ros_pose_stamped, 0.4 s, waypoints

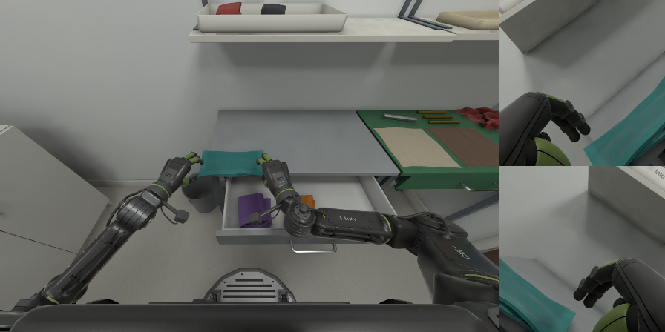R 457 -46 827, 69 20 -70, 67 19 71, 46, tips 15 17 124, 24 77 125, 7 77 125, -10 40 66, -21 39 59. L 460 184 827, 64 -22 -74, -68 28 -68, 45, tips 15 -17 124, 24 -77 125, 7 -77 125, -10 -40 66, -21 -39 59. Base. Head 0 50. Camera 97 0 1279, 64 0 -76, 0 -100 0
right_pose: {position: {x: 0.4571, y: -0.0462, z: 0.8270}, orientation: {x: 0.555, y: 0.736, z: 0.310, w: 0.232}}
right_gripper: {position: 0.0457}
right_thumb: {thumb_x: 0.0147, thumb_y: 0.0166, thumb_z: 0.1242}
right_index: {index_x: 0.0236, index_y: 0.0774, index_z: 0.1252}
right_middle: {middle_x: 0.0065, middle_y: 0.0772, middle_z: 0.1250}
right_ring: {ring_x: -0.0099, ring_y: 0.0401, ring_z: 0.0660}
right_little: {little_x: -0.0211, little_y: 0.0394, little_z: 0.0593}
left_pose: {position: {x: 0.4598, y: 0.1839, z: 0.8272}, orientation: {x: -0.527, y: 0.768, z: -0.291, w: 0.219}}
left_gripper: {position: 0.0450}
left_thumb: {thumb_x: 0.0147, thumb_y: -0.0168, thumb_z: 0.1241}
left_index: {index_x: 0.0236, index_y: -0.0768, index_z: 0.1251}
left_middle: {middle_x: 0.0065, middle_y: -0.0768, middle_z: 0.1250}
left_ring: {ring_x: -0.0098, ring_y: -0.0402, ring_z: 0.0658}
left_little: {little_x: -0.0212, little_y: -0.0393, little_z: 0.0593}
base: {forward: 0.0000, left: 0.0000, turn_left: 0.000}
head: {pan: 0.000, tilt: 0.870}

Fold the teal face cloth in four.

right_pose: {position: {x: 0.4520, y: -0.0753, z: 0.8394}, orientation: {x: 0.571, y: 0.735, z: 0.289, w: 0.222}}
right_gripper: {position: 0.0566}
right_thumb: {thumb_x: 0.0146, thumb_y: 0.0100, thumb_z: 0.1242}
right_index: {index_x: 0.0236, index_y: 0.0829, index_z: 0.1252}
right_middle: {middle_x: 0.0066, middle_y: 0.0831, middle_z: 0.1250}
right_ring: {ring_x: -0.0099, ring_y: 0.0406, ring_z: 0.0656}
right_little: {little_x: -0.0216, little_y: 0.0393, little_z: 0.0595}
left_pose: {position: {x: 0.4741, y: 0.2149, z: 0.8367}, orientation: {x: -0.433, y: 0.851, z: -0.220, w: 0.199}}
left_gripper: {position: 0.0543}
left_thumb: {thumb_x: 0.0147, thumb_y: -0.0128, thumb_z: 0.1241}
left_index: {index_x: 0.0236, index_y: -0.0821, index_z: 0.1251}
left_middle: {middle_x: 0.0066, middle_y: -0.0821, middle_z: 0.1250}
left_ring: {ring_x: -0.0099, ring_y: -0.0403, ring_z: 0.0654}
left_little: {little_x: -0.0209, little_y: -0.0394, little_z: 0.0593}
base: {forward: 0.0000, left: -0.0003, turn_left: 0.000}
